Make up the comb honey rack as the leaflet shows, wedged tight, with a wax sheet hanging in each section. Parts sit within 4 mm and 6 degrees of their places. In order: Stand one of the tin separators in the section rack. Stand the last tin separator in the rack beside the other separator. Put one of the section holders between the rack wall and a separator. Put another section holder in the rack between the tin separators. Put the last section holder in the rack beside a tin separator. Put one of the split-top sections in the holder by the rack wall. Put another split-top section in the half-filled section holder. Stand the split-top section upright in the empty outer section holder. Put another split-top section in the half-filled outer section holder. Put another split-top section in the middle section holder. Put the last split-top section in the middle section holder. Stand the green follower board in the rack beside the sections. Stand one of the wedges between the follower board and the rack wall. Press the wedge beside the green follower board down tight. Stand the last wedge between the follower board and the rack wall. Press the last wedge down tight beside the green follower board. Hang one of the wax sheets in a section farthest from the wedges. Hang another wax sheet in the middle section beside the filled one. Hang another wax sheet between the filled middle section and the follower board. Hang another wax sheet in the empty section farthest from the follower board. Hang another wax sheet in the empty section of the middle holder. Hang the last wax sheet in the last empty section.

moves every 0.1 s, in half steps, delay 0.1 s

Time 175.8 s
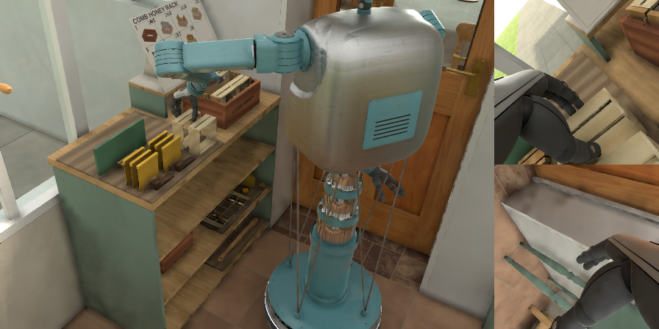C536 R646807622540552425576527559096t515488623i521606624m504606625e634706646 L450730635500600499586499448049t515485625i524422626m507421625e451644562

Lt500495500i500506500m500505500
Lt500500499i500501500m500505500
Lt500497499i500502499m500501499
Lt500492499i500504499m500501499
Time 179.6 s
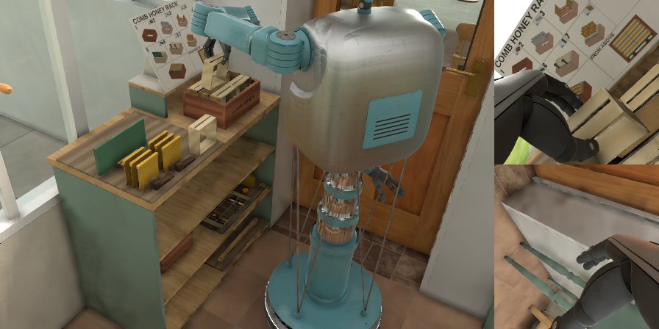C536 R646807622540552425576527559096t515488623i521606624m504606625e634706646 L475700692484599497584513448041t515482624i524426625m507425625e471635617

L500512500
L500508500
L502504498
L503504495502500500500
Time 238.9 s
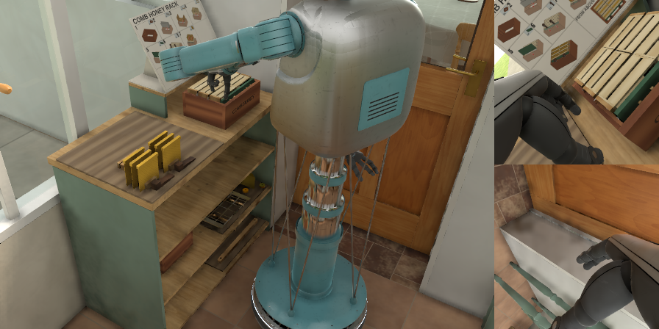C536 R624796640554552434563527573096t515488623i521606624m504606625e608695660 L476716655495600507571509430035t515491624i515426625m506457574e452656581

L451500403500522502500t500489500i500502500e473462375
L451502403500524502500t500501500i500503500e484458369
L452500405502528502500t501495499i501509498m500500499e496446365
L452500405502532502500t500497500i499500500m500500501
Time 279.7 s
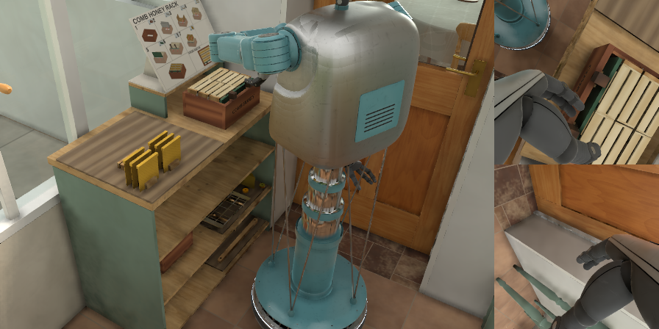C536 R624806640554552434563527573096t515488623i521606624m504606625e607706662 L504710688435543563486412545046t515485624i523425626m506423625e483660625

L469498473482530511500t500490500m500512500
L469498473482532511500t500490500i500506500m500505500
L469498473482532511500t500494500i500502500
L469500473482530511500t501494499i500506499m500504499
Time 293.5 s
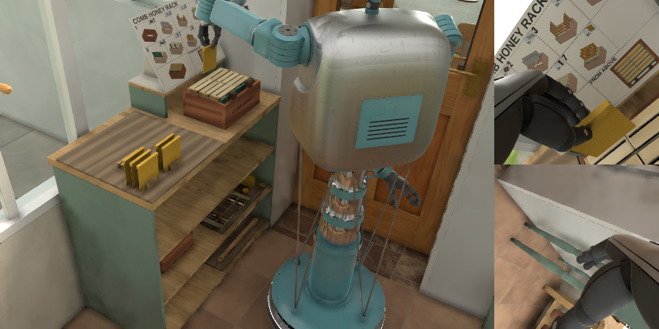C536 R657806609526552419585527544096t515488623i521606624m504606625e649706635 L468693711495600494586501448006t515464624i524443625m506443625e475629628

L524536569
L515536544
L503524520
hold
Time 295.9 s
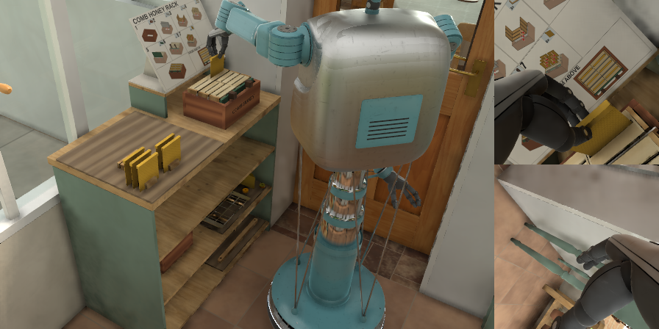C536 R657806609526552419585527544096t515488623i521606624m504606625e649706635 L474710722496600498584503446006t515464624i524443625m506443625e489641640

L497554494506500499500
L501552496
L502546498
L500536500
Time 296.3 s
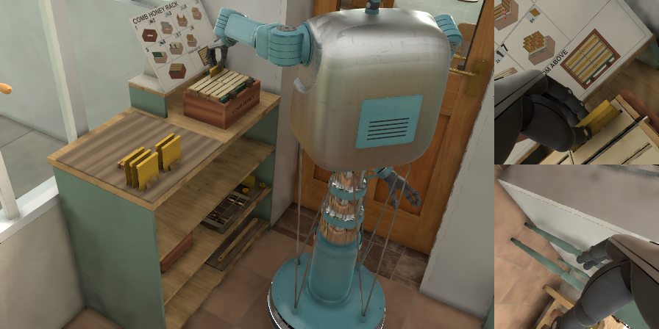C536 R657806609526552419585527544096t515488623i521606624m504606625e649706635 L474721721497600501584504446006t515464624i524443625m506443625e488647639

L500526500t500493498i499503499m500504498
Lt500498500i500501500m500501500
L500504500t500501500i500499500m500499500
Lt500501500i500499500m500499500
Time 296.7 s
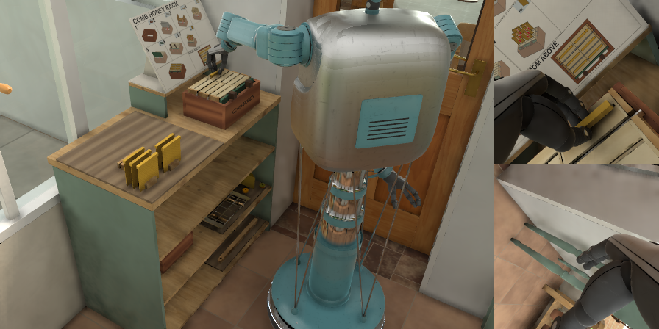C536 R657806609526552419585527544096t515488623i521606624m504606625e649706635 L474726721497600501584504446008t515465624i524442625m506442625e491650639

L500502500t500502500i500498500m500498500
Lt500503500i500497500m500498500
Lt500504500m500497500
hold
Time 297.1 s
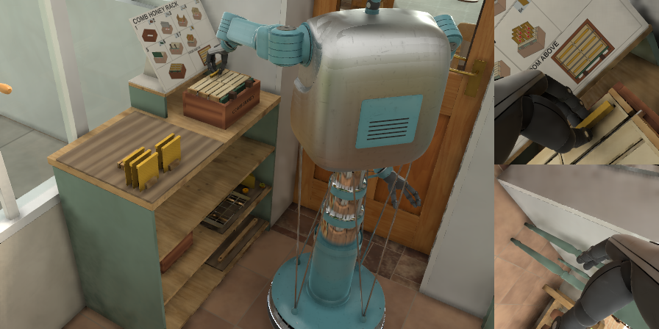C536 R657806609526552419585527544096t515488623i521606624m504606625e649706635 L474726721497600501584504447012t515466624i524439625m506440625e491650639

Lt500504500
hold
hold
hold
L499474496m500501500
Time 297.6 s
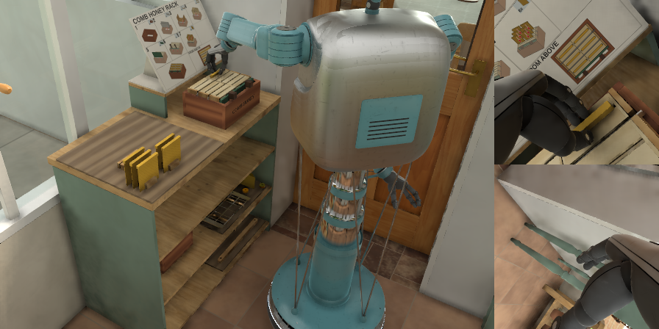C536 R657806609526552419585527544096t515488623i521606624m504606625e649706635 L474726721497600501584504447016t515469624i524438625m506438625e491650639

L496450487
L482458452t500499501m500499500
L472486413i500499500e415454439
L464500392
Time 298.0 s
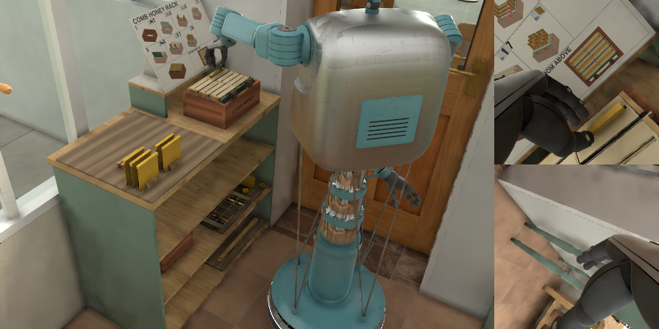C536 R657806609526552419585527544096t515488623i521606624m504606625e649706635 L472719717496600502584504446017t515470624i524438625m506439625e483644635

L465502388
L465500388
L466500390
L464502390498498500500
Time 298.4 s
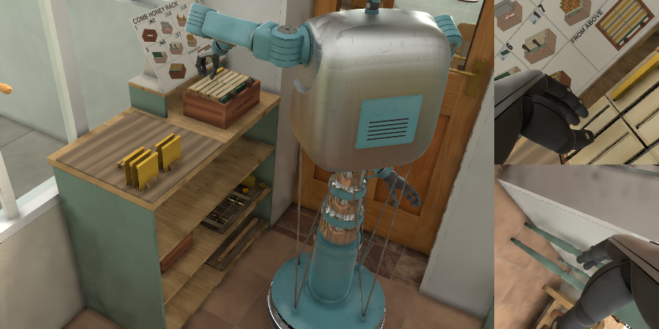C536 R657806609526552419585527544096t515488623i521606624m504606625e649706636 L465718694496600502584504446017t515469625i524437625m506437625e466638618

L464502390
L466502390
L466502390
L466500392
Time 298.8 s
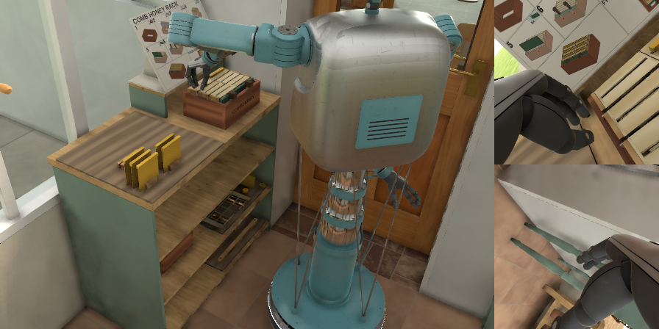C536 R657806609526552419585527544096t515488623i521606624m504606625e649706636 L457719670496600502585504447017t515469625i524437625m506437625e455637596

L466500392
L466502392500498498500
L466502392
L466500390e522510373
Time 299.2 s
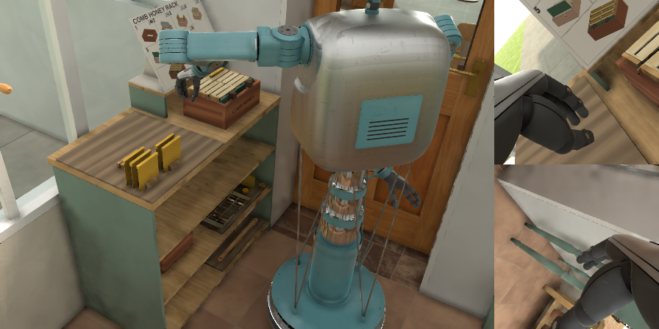C536 R657806609526552419585527544096t515488623i521606624m504606625e649706636 L450719647496600502585504448017t515469625i524437625m506437625e452640569

L464500390e532500377
L464500390e542498384
L466502392
L466508394
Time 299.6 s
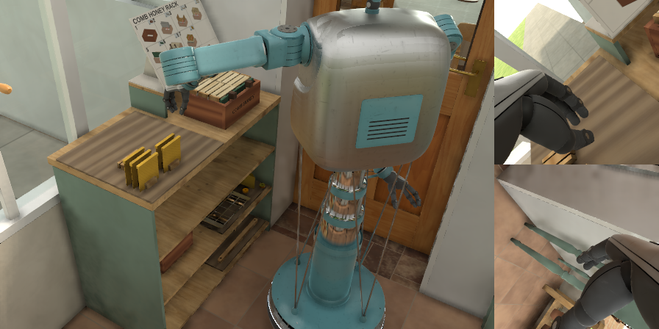C536 R657806609526552419585527544096t515488623i521606624m504606625e649706635 L443718623497600502585504448017t515469625i524437625m506437625e460641542

L467514398500498500500e557492416
L472522417e547502440
L483526444
L491520471
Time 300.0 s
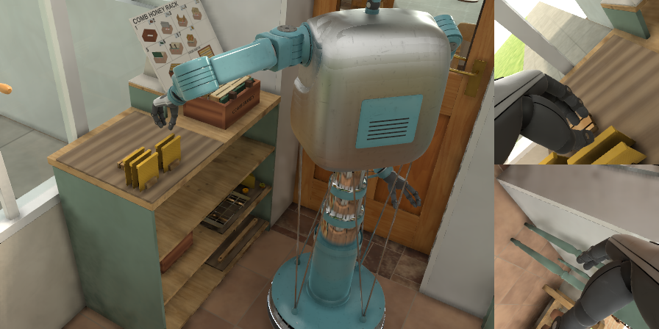C536 R657806609526552419585527544096t515488623i521606624m504606625e649706635 L436721602497600502586504448017t515469625i524437625m506437625e471640525

hold
hold
hold
L500516498501500504500
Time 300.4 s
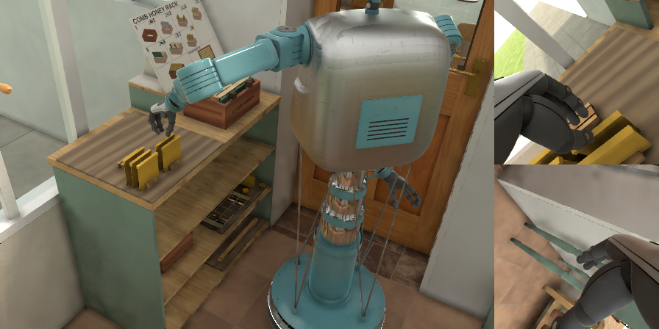C536 R657806609526552419585527544096t515488623i521606624m504606625e649706636 L435724599497600502586504448017t515469625i524437625m506437625e473640523

L499532496503500506500
Re500500498 L499536496503498506500e511542492
L502530498e520552487
L502518500500500500500e515536491
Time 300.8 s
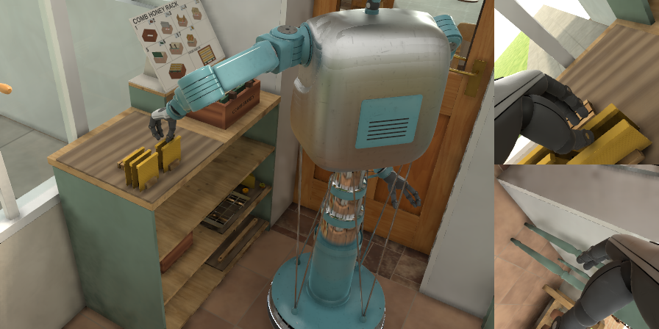C536 R657806609526552419585527544096t515488623i521606624m504606625e649706635 L435730598493600503586508449017t515469625i524437625m506437625e473645523

hold
L502504500t500503500
Lt500498500i500503500m500503500
Lt500497500i500505500m500505500
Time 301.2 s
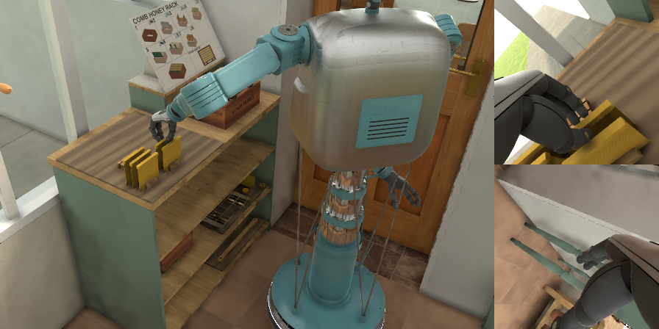C536 R657806609526552419585527544096t515488623i521606624m504606625e649706635 L435731598493600503586507449014t515466624i524437625m506437625e475649522

Li500505500m500505500
Li500505500m500506500
Li499501499m500501499
Lt501494498i499502499m500502498
Lt501489496i499503498m500503497
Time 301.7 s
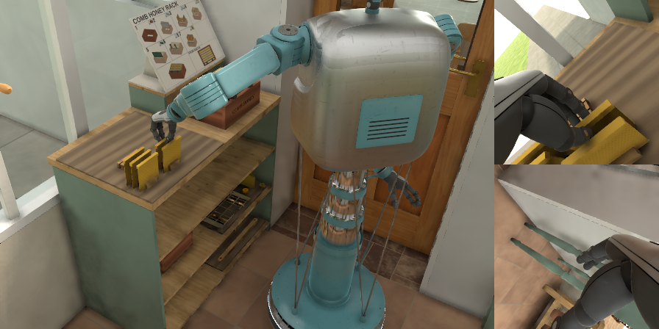C536 R657806609526552419585527544096t515488623i521606624m504606625e649706635 L435731598494600503586507449008t515465624i524442626m506442626e475649522

hold
Lt501491497i499505498m499505498
hold
Li499505499
Lm500505498
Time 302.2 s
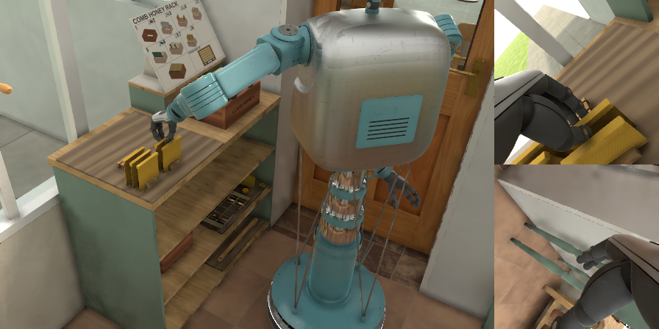C536 R657806609526552419585527544096t515488623i521606624m504606625e649706635 L435731598494600503586507449006t515463624i524441625m506441625e475650522

L500496500
L502478500
L502456500
L503432504
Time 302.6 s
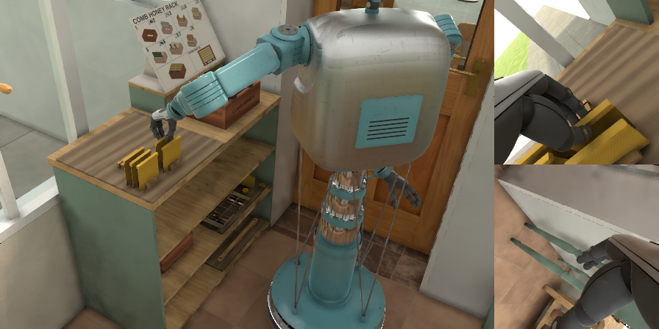C536 R657806609526552419585527544096t515488623i521606624m504606625e649706635 L435728598494600503586507449006t515463624i524441625m506441625e475648521

L506420513e507468491
L520432545498500500500
L531456578
L538472595498500500500
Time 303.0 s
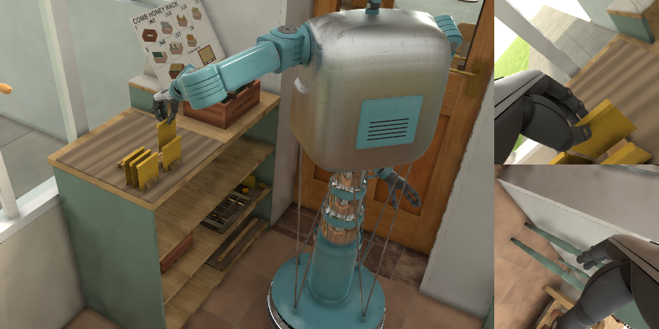C536 R657806609526552419585527545096t515488623i521606624m504606625e649706635 L438714605493600503586507449006t515463624i524441625m506441625e475642521

L539476599498500500500
L540478597498500500500
L540480597498502498500
L541480599496502499500
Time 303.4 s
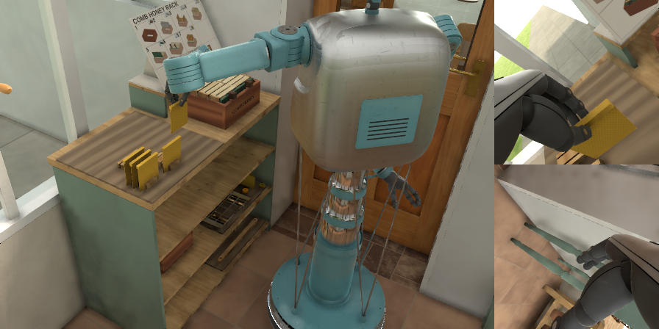C536 R657806609526552419585527544096t515488623i521606624m504606625e649706635 L447709625493600501586506449006t515463624i524441625m506441625e461642539

L539478599
L541478599498500500500
L540478597e484478622
L540480597498500500500e496472620
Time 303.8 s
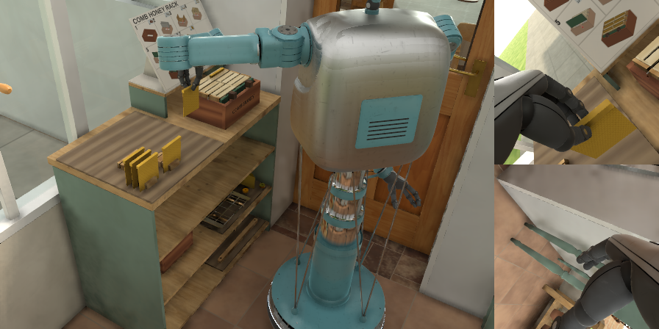C536 R657806609526552419585527544096t515488623i521606624m504606625e649706635 L455704647494600499585505448006t515463624i524441625m506441625e453640564

L538478597
L540480597498502500500
L540480597498502500500
L540480597498500500500
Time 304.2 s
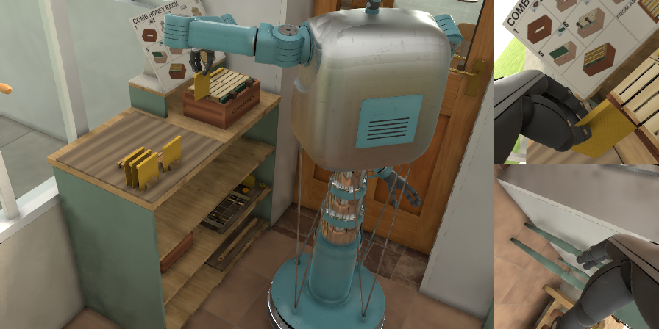C536 R657806609526552419585527544096t515488623i521606624m504606625e649706635 L464700667493600497585504448006t515463624i524441625m506441625e454634590

L541478599498500500500
L541478599
L538478597498502500500e553484590
L538480597
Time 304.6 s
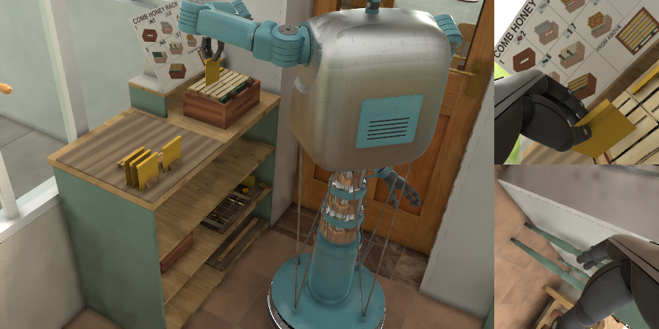C536 R657806609526552419585527544096t515488623i521606624m504606625e649706635 L472695688494600495585503448006t515463624i524441625m506441625e462632611

L540482597500500500500
L540502593500500500500
L536522585498500500500
L527534564
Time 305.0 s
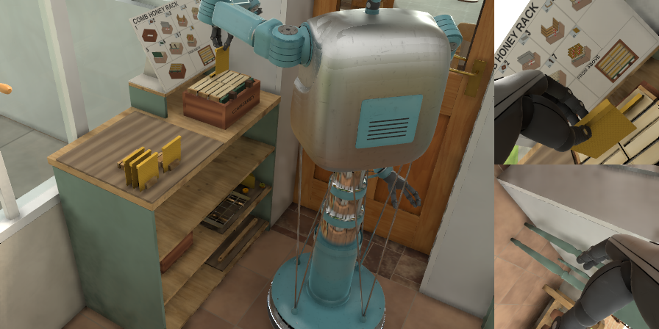C536 R657806609526552419585527544096t515488623i521606624m504606625e649706635 L481694709494600493585502448006t515463624i524441625m506441625e476631629

L515538542
L505526519
hold
Lt500492497
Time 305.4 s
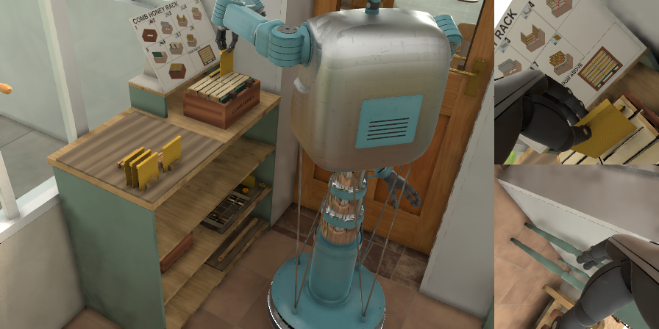C536 R657806609526552419585527544096t515488623i521606624m504606625e649706635 L484700717494600493585502448006t515463624i524441625m506441625e487636638

hold
hold
L501504496504502497500
L503506491506502497500
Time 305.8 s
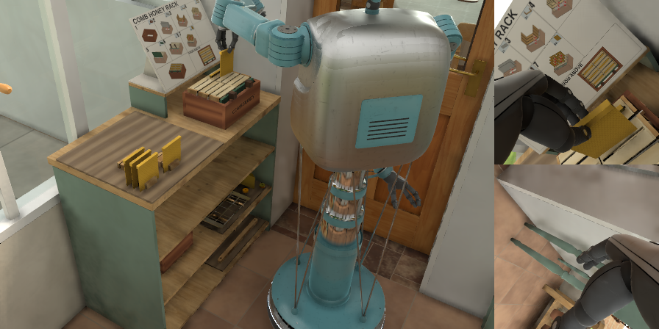C536 R657806609526552419585527544096t515488623i521606624m504606625e649706635 L484700716494600493585502447007t515463623i524442625m506442625e486636638

L501506494504500497500
L500506498
L500508500
L500508502
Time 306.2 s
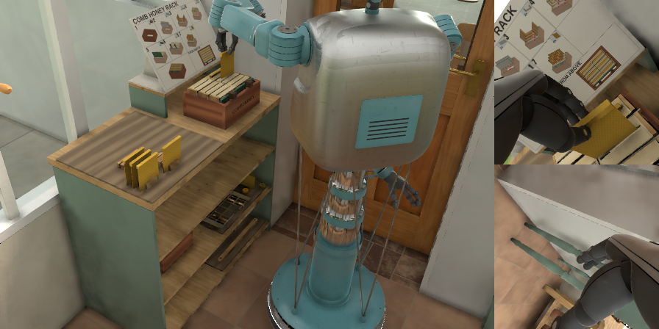C536 R657806609526552419585527544096t515488623i521606624m504606625e649706635 L484702716495600496585502447007t515463623i524442625m506442625e484636636

L500508502
L500508502
L502508502
L503508504
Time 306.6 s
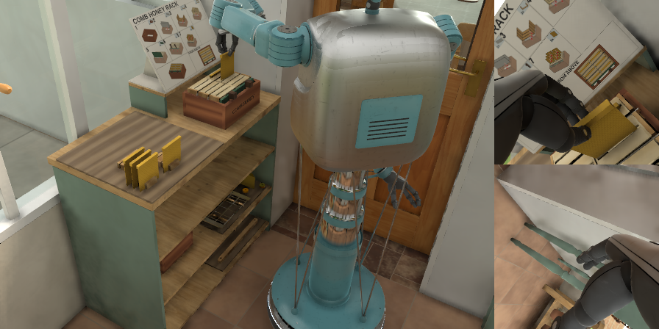C536 R657806609526552419585527544096t515488623i521606624m504606625e649706635 L484703716495600496585502447007t515463623i524442625m506442625e485637637

hold
hold
hold
L502510498504498499500
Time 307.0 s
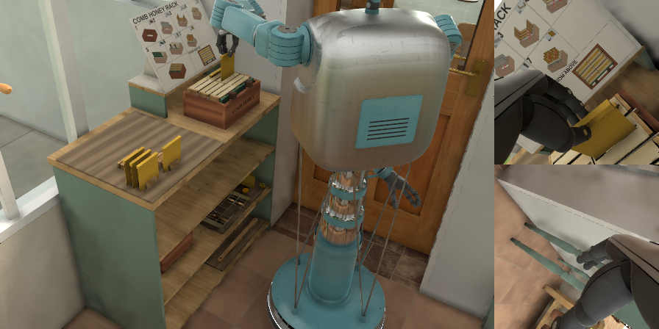C536 R657806609526552419585527544096t515488623i521606624m504606625e649706635 L484704716495600496585502447007t515463623i524442625m506442625e485638637

L503522493506498499500
L498536490510498498500
L496544490512498498500
L499552492508500499500
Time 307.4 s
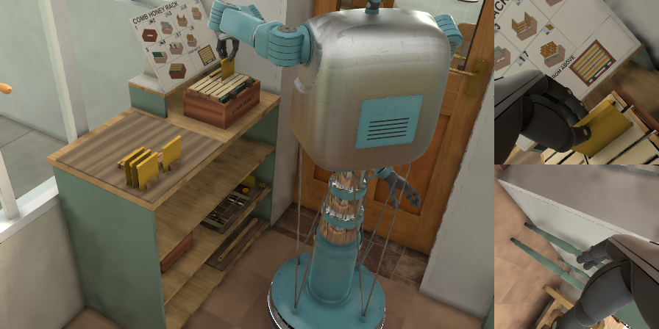C536 R657806609526552419585527544096t515488623i521606624m504606625e649706635 L484710715496600501586504448006t515463623i524442625m506442625e483640636

L499554494506500499500
L499552496
L500546498502500502500
L502536500
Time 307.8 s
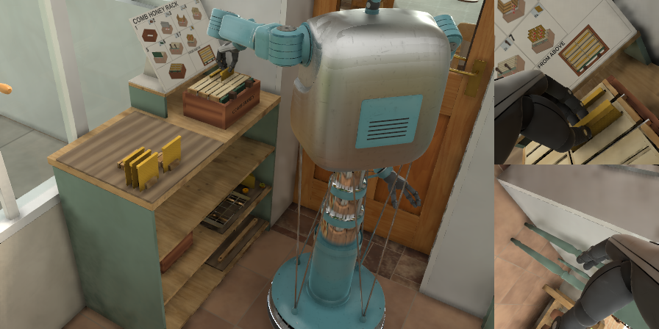C536 R657806609526552419585527544096t515488623i521606624m504606625e649706635 L484721714497600505586505449006t515463623i524442625m506442625e483646635

L502526500t500494498i500504498m500503499
L500512500t500498500i500501500m500501500
Lt500501500i500499500m500499500
Lt500501500i500498500m500499500
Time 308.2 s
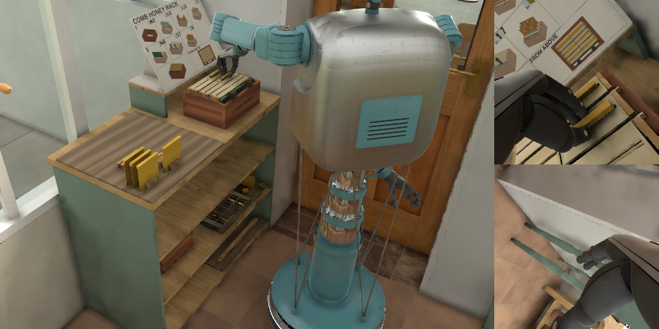C536 R657806609526552419585527544096t515488623i521606624m504606625e649706635 L484726714496600505586506449008t514465624i524442625m507441625e484649636

Lt500502500i500498500m500498500
Lt500502500i500497500m500497500
Lt500502500
hold
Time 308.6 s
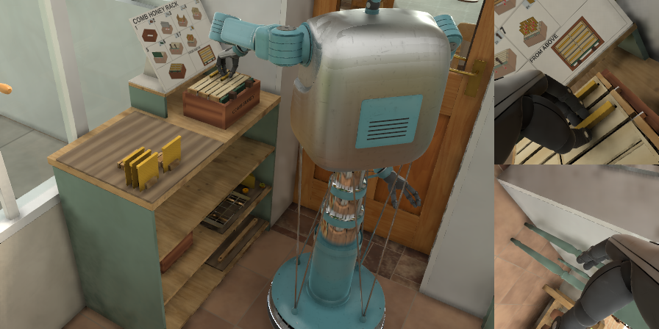C536 R657806609526552419585527544096t515488623i521606624m504606625e649706635 L484726714496600505586506449013t514466624i524439625m507438625e484649636

hold
Li500499500
Lt501501500
Lt501502500
Lm500499500
L500496500t500502501i500499500
L500474498
L496454487
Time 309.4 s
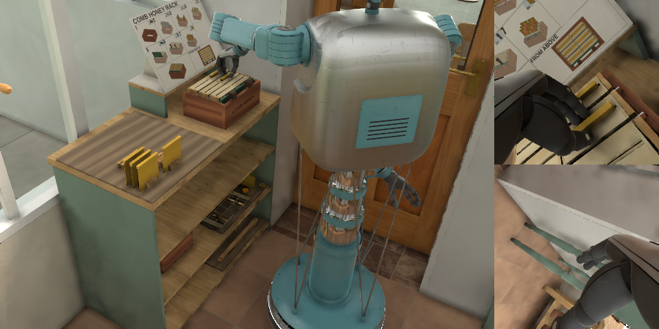C536 R657806609526552419585527544096t515488623i521606624m504606625e649706635 L485725714496600505586506449018t515470624i524437625m507437625e484649635

L482464450
L468486414
L459498397498500498500
L458500393
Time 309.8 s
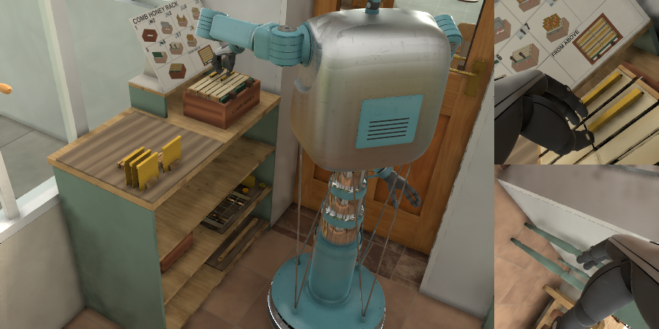C536 R657806609526552419585527544096t515488623i521606624m504606625e649706635 L480719701496600505585506448019t515470625i524436625m507436625e474643628

L462502395
L462502393
L460500393
L460502395e460490405
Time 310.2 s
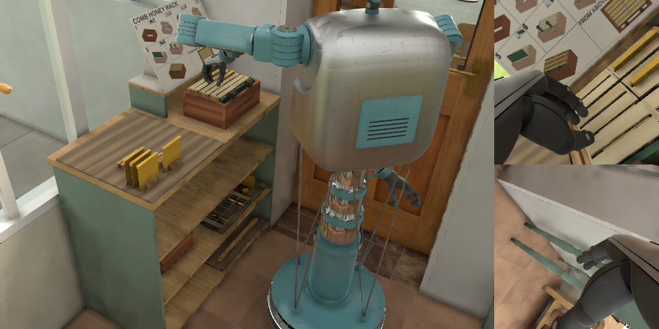C536 R657806609526552419585527544096t515488623i521606624m504606625e649706635 L472719679496600505585506448019t515470625i524436625m507436625e461641609

L460502395496500501500
L460500395
L460500395
L462502395
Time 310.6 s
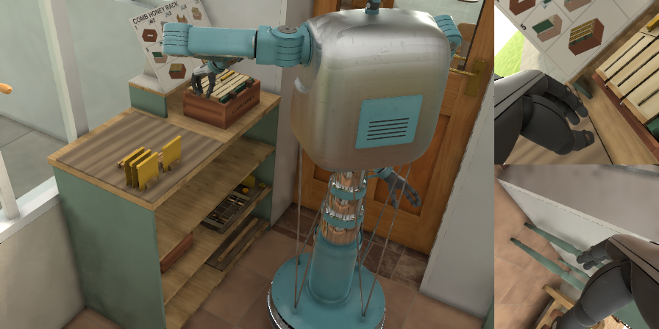C536 R657806609526552419585527544096t515488623i521606624m504606625e649706635 L463718656496600504585505448019t515470625i524436625m507436625e453640587

L462502395498500498500
L460502395
L460500395
L460500395
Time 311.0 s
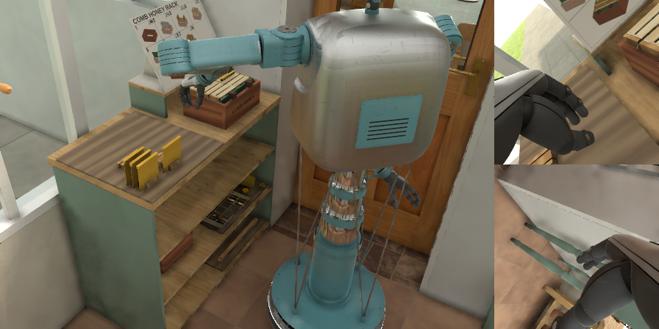C536 R657806609526552419585527544096t515488623i521606624m504606625e649706635 L455719633497600503585504448019t515470625i524436625m507436625e454641559

L460500395e552498376
L460502395498498500500e562494384
L462506395e563482404
L463514401e560478421
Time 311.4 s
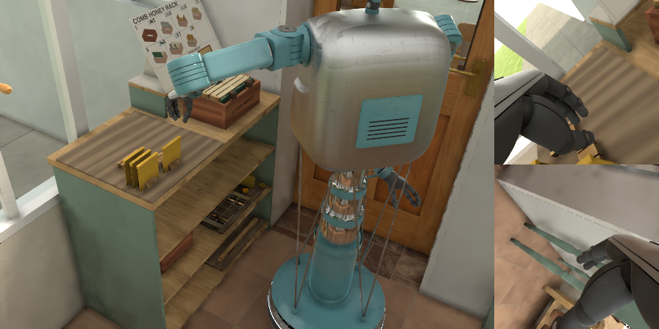C536 R657806609526552419585527544096t515488623i521606624m504606625e649706635 L447719611497600502586504449019t515470625i524436625m507436625e465641533

L471522422e544484448
L479526445e526494473
L489518471498500498500e511500490
hold
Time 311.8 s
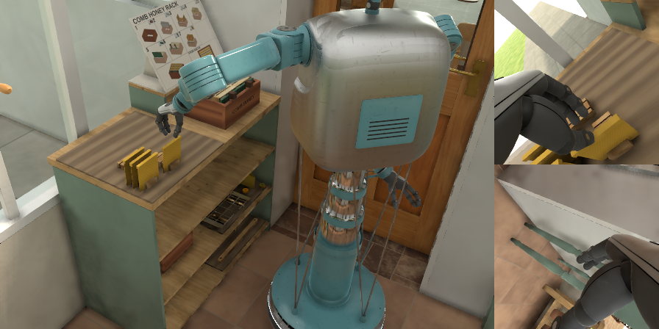C536 R657806609526552419585527544096t515488623i521606624m504606625e649706635 L441723595497600502586504449019t515470625i524436625m507436625e475637521

L500500500500500500500
L500500500
hold
L500502500
L502516498503500504500e513530490
